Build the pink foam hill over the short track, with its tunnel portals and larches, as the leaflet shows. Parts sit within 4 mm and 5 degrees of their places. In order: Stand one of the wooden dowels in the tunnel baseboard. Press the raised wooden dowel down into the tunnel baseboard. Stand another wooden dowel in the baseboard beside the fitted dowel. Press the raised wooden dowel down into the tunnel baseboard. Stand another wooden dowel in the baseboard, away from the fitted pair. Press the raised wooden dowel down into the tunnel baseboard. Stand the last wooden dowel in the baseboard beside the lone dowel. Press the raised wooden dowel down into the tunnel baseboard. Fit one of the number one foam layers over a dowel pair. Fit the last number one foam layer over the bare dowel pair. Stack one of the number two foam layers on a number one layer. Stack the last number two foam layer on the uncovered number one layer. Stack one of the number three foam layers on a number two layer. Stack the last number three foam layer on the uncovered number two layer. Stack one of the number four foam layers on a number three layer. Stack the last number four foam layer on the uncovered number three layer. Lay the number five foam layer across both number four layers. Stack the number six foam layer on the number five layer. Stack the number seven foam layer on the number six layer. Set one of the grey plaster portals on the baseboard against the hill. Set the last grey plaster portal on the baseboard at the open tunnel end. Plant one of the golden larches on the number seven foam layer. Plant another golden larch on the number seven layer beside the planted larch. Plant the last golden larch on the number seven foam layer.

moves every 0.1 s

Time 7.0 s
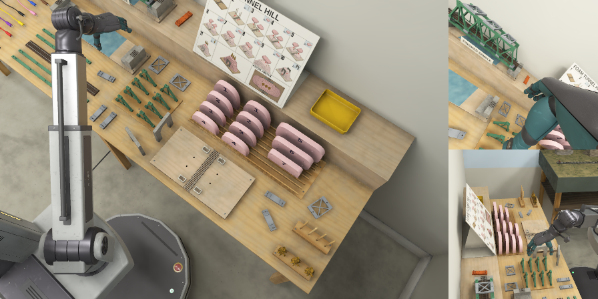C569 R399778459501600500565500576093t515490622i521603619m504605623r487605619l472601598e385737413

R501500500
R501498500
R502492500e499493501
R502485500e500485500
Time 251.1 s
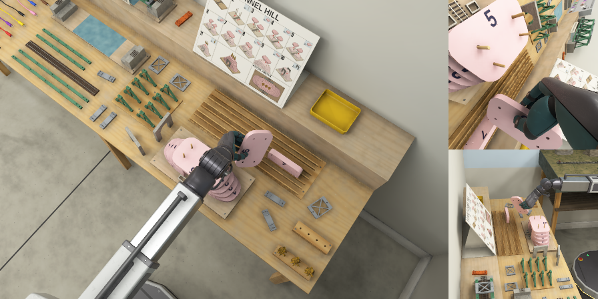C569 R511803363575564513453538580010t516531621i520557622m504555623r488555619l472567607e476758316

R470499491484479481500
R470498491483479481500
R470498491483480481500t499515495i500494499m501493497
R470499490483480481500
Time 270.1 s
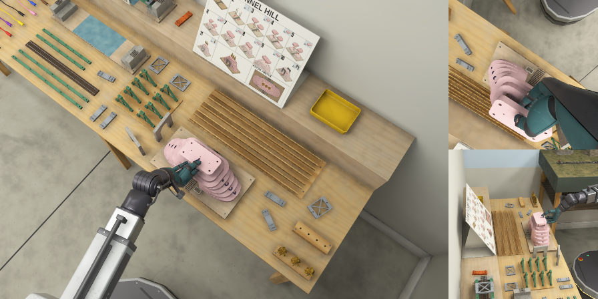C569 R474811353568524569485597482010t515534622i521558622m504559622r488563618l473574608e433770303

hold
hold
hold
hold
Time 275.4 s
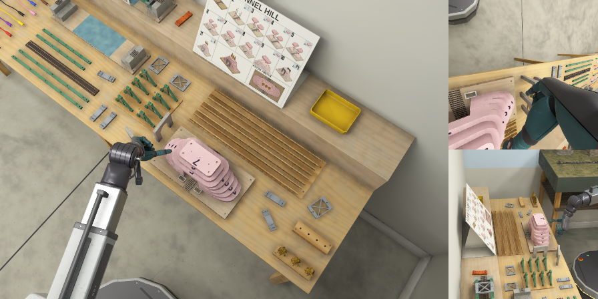C569 R438812368568564536426560532065t515490622i515603619m506536587r491531578l481532571e420761320

R462504530516525522500
R463505529515524524500
R464505528514523525500
R466504527513521525500
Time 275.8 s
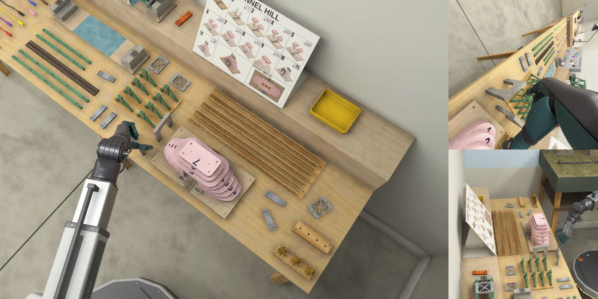C569 R420815380555578528431524568065t515490622i515603619m506536587r491531578l481532571e411765324

R473506522511517521500
R483511514507511514500
R492510507504505508500
R498505503
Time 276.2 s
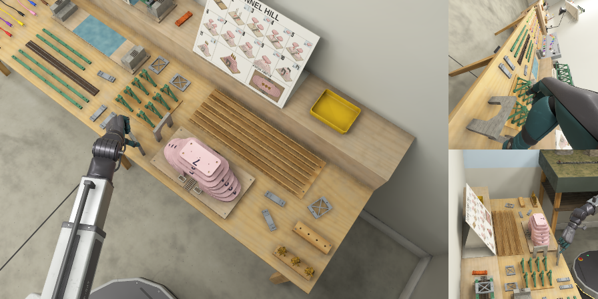C569 R411819386542586528442502581065t515490622i515603619m506536587r491531578l481532571e407771327

hold
R501500500500500500500
hold
hold
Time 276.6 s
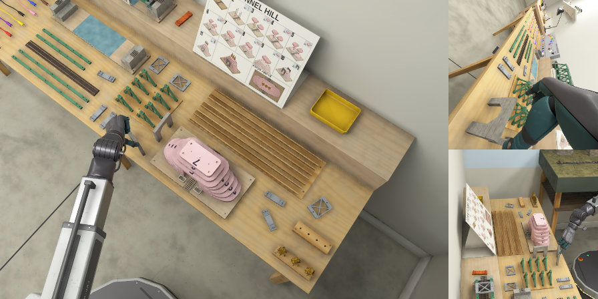C569 R411819386541587528442501582065t515490622i515603619m506536587r491531578l481532571e407771327

Rt500495498
Rt500496498
Rt500496498
Rt499495498
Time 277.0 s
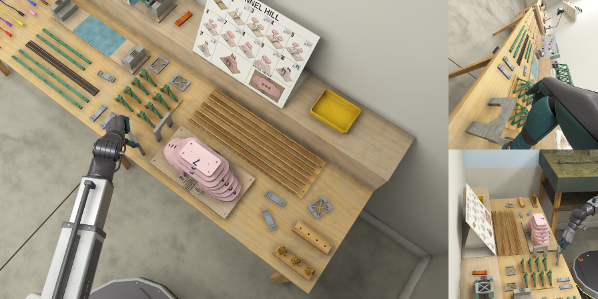C569 R411819386541587528442501581069t515486620i515603619m506536587r491531578l481532571e407771327

Rt499494498
hold
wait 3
R502500499
R503502498
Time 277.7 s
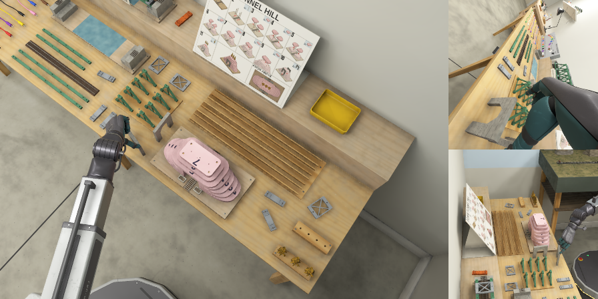C569 R411819386541586528442501581074t514481618i515603619m506536587r491531578l481532571e407771327

R505507499
R505511501
R504513502
R502514501
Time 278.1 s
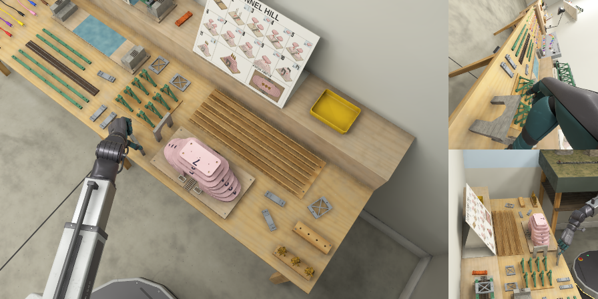C569 R412823386541586528442501581074t514481618i515603619m506536587r491531578l481532571e408775327

R501512499
R501509499
R503505498
R503502497
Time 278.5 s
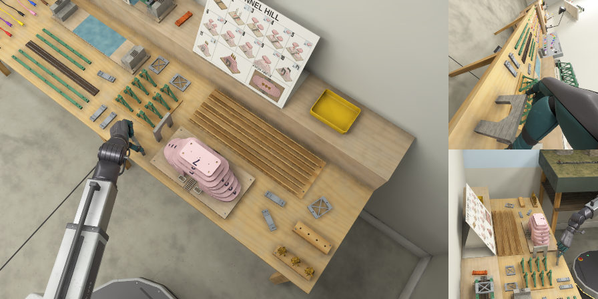C569 R412828386541586528442501581074t514481618i515603619m506536587r491531578l481532571e408778327

hold
hold
R502500500
hold
Rt501510503i501498501
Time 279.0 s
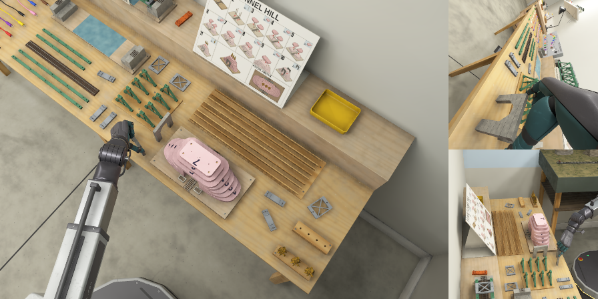C569 R413828386541586528442501581074t514481618i515603618m506536587r491531578l481532571e409778326

Rt501515504i500496502
hold
Rt500505501i500499500
Rt500507501i500493502m500499498r500499498l501500498
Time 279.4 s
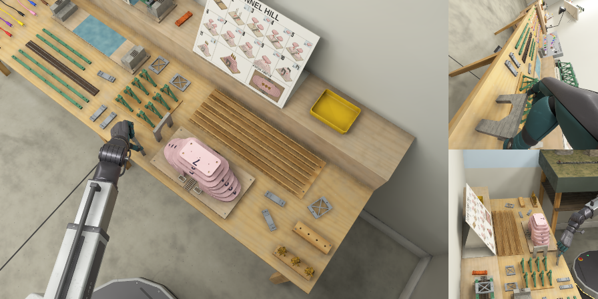C569 R413828386541587528442501581062t515493622i515602619m506536587r491531578l481532571e409778326

Rt500513502i500486504m500498496r500499496l502499496
R501500500t500516502i500483504m500498496
Ri501485503m501498496r500499496l502499496
Rt501519502i501486503m501498496r500499496l502500496
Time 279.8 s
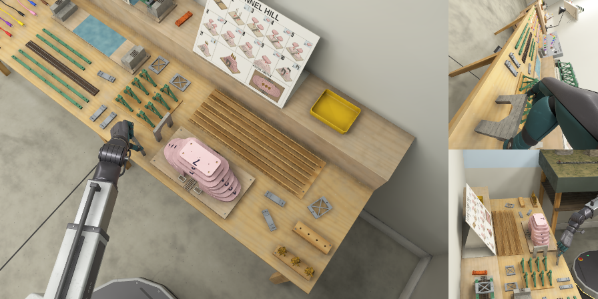C569 R413828386541586528442501581060t515492622i515599620m506534582r492530574l483531566e409778326

Rm501499496r500499496l501500496
Rm500499496r500499496l501499496
R501499500m500499496r500499496l501499496
R503489498m500499496r500499496
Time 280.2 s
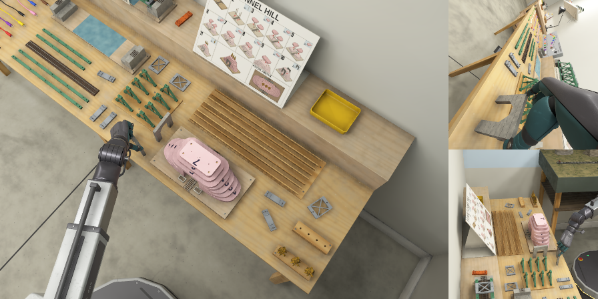C569 R413827385541587528442501581059t515492622i516599620m507533577r492529570l484530560e409778326

R506478494500499500500t500519502m500499496r500499496l500500498
R518477479500495500500m500499496r500499496l500501498
R531483464500491500500
R539486455500489500500m500500497r500500496l500501499
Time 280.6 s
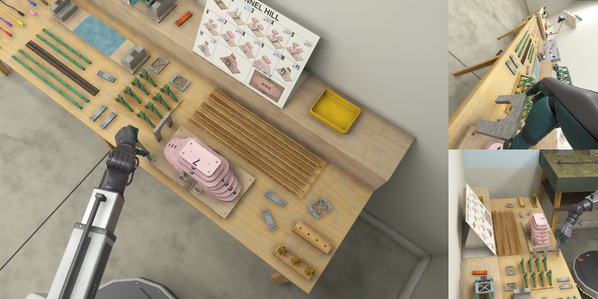C569 R422819375539586532435501576058t515492622i516599620m507532573r492528567l483531558e416771318

R541487453500488500500
R541490456500489500500
R542493461500491500500m500501498r500501498
R541497468500493500500
